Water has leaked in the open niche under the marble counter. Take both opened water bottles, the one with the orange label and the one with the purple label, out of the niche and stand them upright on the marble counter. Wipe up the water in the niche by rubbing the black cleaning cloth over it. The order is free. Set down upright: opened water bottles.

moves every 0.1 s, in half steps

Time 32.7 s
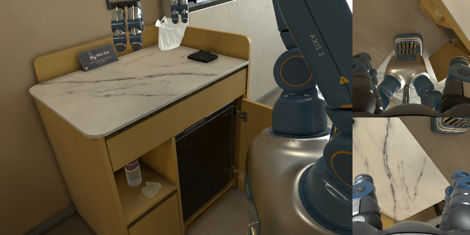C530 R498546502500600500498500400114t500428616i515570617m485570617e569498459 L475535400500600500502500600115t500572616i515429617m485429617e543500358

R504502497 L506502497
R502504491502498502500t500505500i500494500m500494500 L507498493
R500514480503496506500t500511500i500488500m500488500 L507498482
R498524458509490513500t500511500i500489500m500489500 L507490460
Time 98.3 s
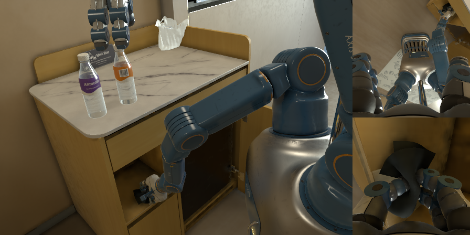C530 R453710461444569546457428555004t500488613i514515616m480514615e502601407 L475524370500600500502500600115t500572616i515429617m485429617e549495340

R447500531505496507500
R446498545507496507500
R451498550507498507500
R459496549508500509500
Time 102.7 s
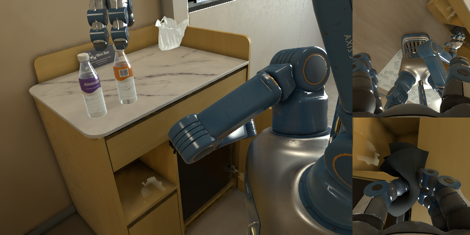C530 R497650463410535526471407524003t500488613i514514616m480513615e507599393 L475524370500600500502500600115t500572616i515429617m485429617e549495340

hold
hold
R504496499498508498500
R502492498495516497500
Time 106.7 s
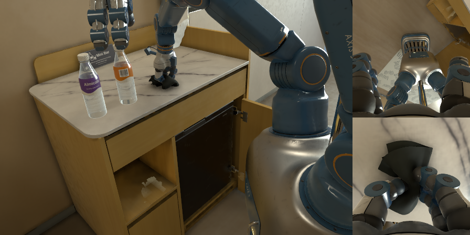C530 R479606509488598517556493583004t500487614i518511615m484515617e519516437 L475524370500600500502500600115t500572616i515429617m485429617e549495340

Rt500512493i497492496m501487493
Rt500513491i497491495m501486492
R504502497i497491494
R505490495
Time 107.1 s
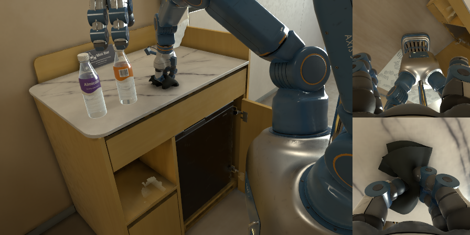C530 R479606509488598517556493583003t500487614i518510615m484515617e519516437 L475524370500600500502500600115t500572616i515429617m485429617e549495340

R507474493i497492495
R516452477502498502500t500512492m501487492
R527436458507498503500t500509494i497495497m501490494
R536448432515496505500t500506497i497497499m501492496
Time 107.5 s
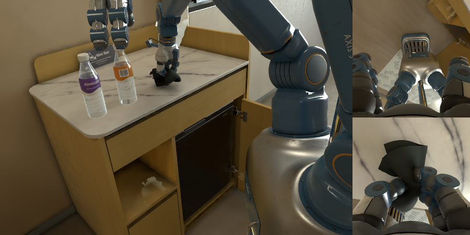C530 R482596503486597520555491583003t500487614i518511615m484515617e525510431 L475524370500600500502500600115t500572616i515429617m485429617e549495340

R544474410520492506500t500505497i497498499m501493496
R548490399523490506500t500507496i497496498m501492496
R547500397525490503500t500508495i497495497m501491495
R541516398527486503500t500509494i498493496m501490494
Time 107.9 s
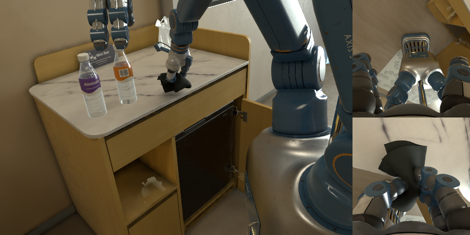C530 R492595481481592535549478584004t500487614i518512616m483515618e540502409 L475524370500600500502500600115t500572616i515429617m485429617e548495340

R532532404529482501500t500510493m501488493
R521550419526478499500t500506497i498496498m502492496
R509566433526474497500t500504498i498498499m502494497
R496578448524470495500
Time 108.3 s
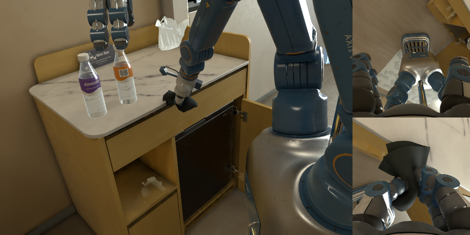C530 R495608464474583549533460585004t500487614i517512616m483515617e546502397 L475524370500600500502500600115t500572616i515429617m485429617e549495340

R488584458522470496500i498496498m502493497
R483588467520470498500t500506496i498495497m502492496
R478594472520468498500t500508495i498494496m503491495
R476600472522468496500t500509495i499492496m503490495
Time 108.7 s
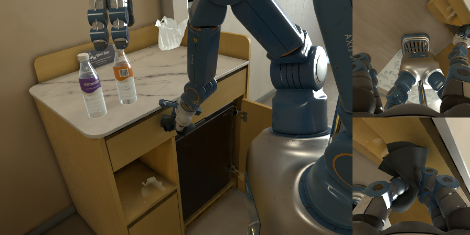C530 R490627457465576555513446583004t500487614i516513616m482515617e529510404 L475524370500600500502500600115t500572616i515429617m485429617e549495340

R476604470519468494500t500510494i499492495m503490494
R476606470519468494500t500511493i499490494m503489493
R474606472518470497500
R474604472518472497500i500491494m504490494e452642442
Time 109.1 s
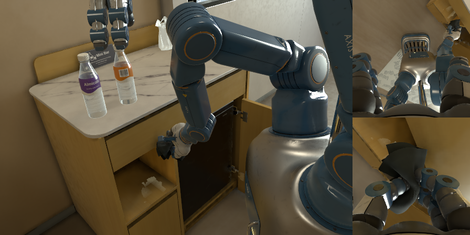C530 R484650451455569556492434575003t500488614i515513617m481514617e511536394 L475524370500600500502500600115t500572616i515429617m485429617e549495340

R476604472516472497500t500510494e469640445
R477606474516474497500e479636457
R477606476516476497500t500509494e490632467
R475604474514476497500i500491495e501630471
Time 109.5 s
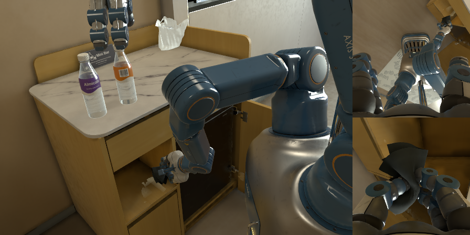C530 R479670446447564555479427565003t500488614i515513617m480514617e507564384 L474524370500600500502500600115t500572616i515429617m485429617e549495340

R475604476513476495500
R471602479513476495500
R467598488511478496500e504606520
R453582511505484495500e481576559
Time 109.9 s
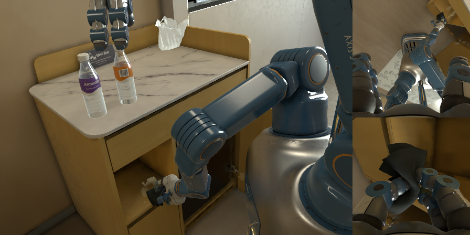C530 R471695442439561551465422552003t500488614i515513617m480514617e510589381 L475524370500600500502500600115t500572616i515429617m485429617e549495340

R439562534498490492500e470554577
R432544550496494489500m505491495e469538583
R433532556494498489500e473528583
R448530549492500491500e483534572
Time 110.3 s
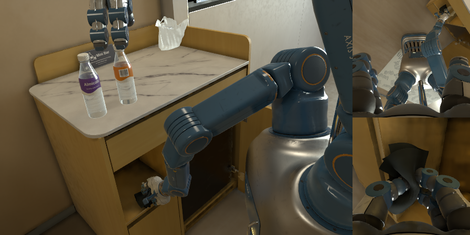C530 R456705453442567547458426553003t500488614i515513617m480513616e504596397 L475524370500600500502500600115t500572616i515429617m485429617e549495340

R468534535495500495500e497544556
R485532517e506548533
R497526505e512544518
R504514501e512534508
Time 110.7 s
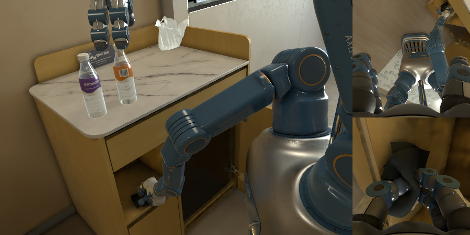C530 R452710456443568546457428554002t500489613i515513617m480514617e503601404 L475524369500600500502500600115t500572616i515429617m485429617e549495340

R505510503500500498500e509528506
R505510503i500490494m505490494
hold
Rm505489494
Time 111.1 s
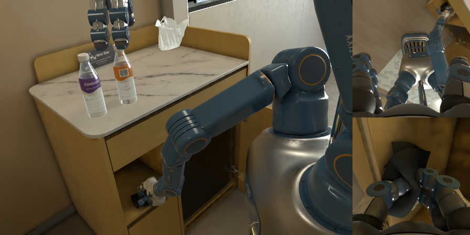C530 R452711456444569545456428554002t500490613i515514617m480514617e503601404 L475524370500600500502500600115t500572616i515429617m485429617e549495340

R503508506t500508495
R497508515i500489494
R489508529501502504500
R477506551503502506500
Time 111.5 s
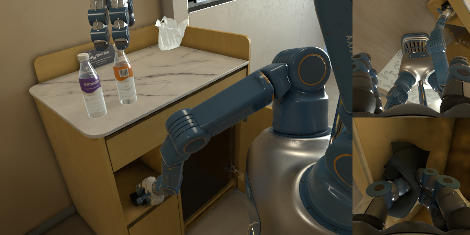C530 R450711459443568546457428555002t500490613i515514617m480514617e503602406 L475524369500600500502500600115t500572616i515429617m485429617e549495340

R470504565505502503500
R472504565505504503500
R481502550
R508504523
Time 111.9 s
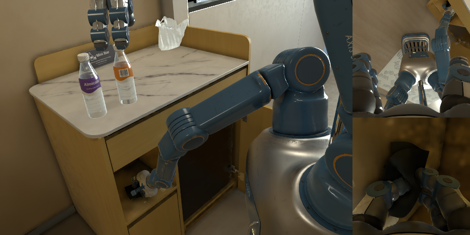C530 R444710469443567548459427554002t500489613i515514617m480514617e503605413 L475524370500600500502500600115t500572616i515429617m485429617e549495340

R532506498502504500500
R553508478500506498500i500490494
R561508466497506496500m505489494
R545508481t500507495
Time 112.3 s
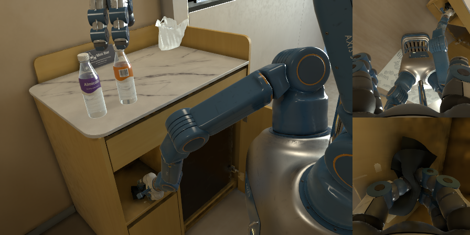C530 R452711463445568548460428556002t500490613i515514617m480515617e503603409 L475524370500600500502500600115t500572616i515429617m485429617e549495340

R521506504
R497506529502502502500m505490495
R481504550i500490495
R473502558505502503500t500507496
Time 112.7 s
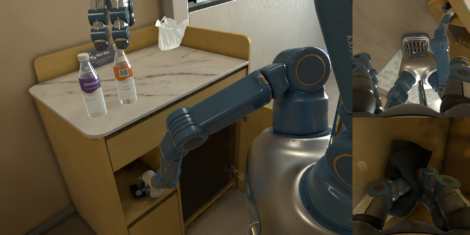C530 R448711469445567549461427556002t500489613i515514617m480515617e502604412 L475524370500600500502500600115t500572616i515429617m485429617e549495340

R474502554
R497502527504502501500
R521502504502504502500
R545504481500506500500t500506496i500491495
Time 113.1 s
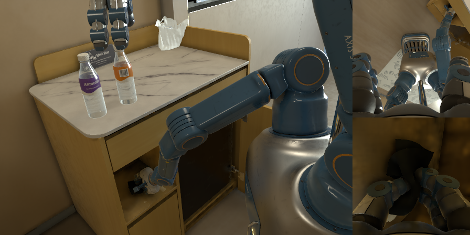C530 R447711472445567550462426556002t500490614i515514617m480515617e503606415 L475524370500600500502500600115t500572616i515429617m485429617e549495340

R559506468500506498500
R548506476500506498500t500505497m504491496
R529506494500506498500i500492496
R507504523502506500500
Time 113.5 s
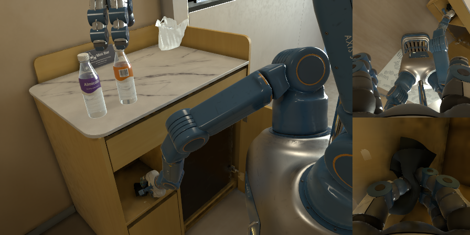C530 R453711468447567552464427558002t500490614i515514618m480515618e503604409 L475524370500600500502500600115t500572616i515429617m485429617e549495340

R491502549504506499500t500504497
R478500565504506501500
R476500564505504503500i500493496m504492496e512544551
R491500547505504503500e513540536
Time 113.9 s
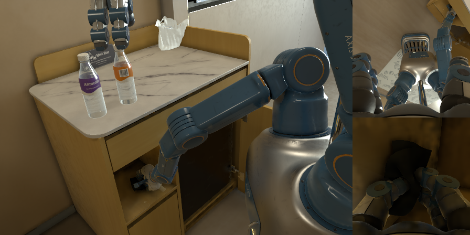C530 R447710479448566555466426558003t500489614i516514617m480515618e503607417 L475524370500600500502500600115t500572616i515429617m485429617e549495340

R512500528502508502500e515534513
R537502503500510500500
R556504485500512500500
R558504483500512498500i499493496
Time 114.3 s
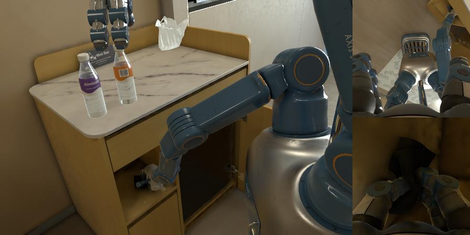C530 R453711478452566557470426561002t500489614i516514617m481515618e503606415 L475524370500600500502500600115t500572616i515429617m485429617e549495340

R546502495502510498500
R521500522504510499500
R500500543504512501500m504491495
R493498546504510501500e514540530
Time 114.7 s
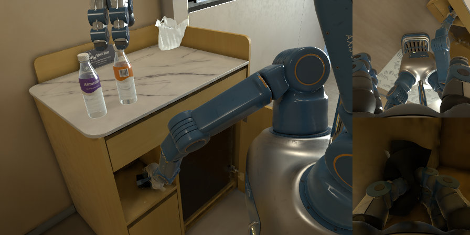C530 R453711482457566561474426562003t500489614i516514617m481515618e504608414 L475524369500600500502500600115t500572616i515429617m485429617e549495340

R501500535504508501500t500505497i499492496e507528537
R523500512502506502500e506520511
R546502485500502500500e507512484
R561504466500500498500
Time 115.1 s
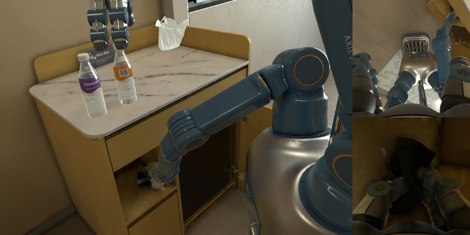C530 R455711481458567562476426563002t500489614i516514617m481516618e503607415 L475524370500600500502500600115t500572616i515429617m485429617e549495340

R569504454498500498500
R568506452498502498500i499493496
R561506460497502496500
R539506478t500504498m504491496
